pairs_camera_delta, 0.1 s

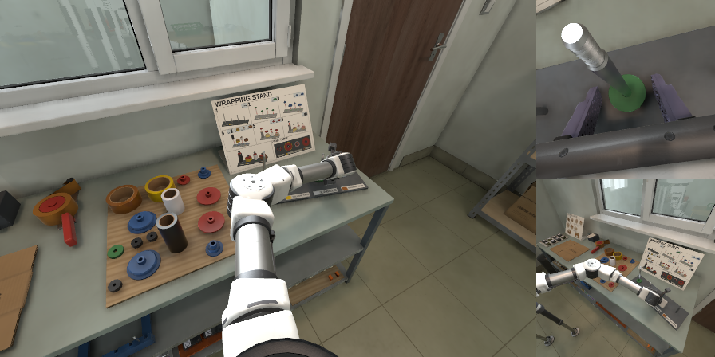R 203 -9 945, -13 14 98, 98 -14 15, 61. Base. Camera 658, 0 -74 -67

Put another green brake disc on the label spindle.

position x=+2 y=+3 z=-17 rotation rx=-0.1 ry=+0.2 rz=-0.3 grip=+1
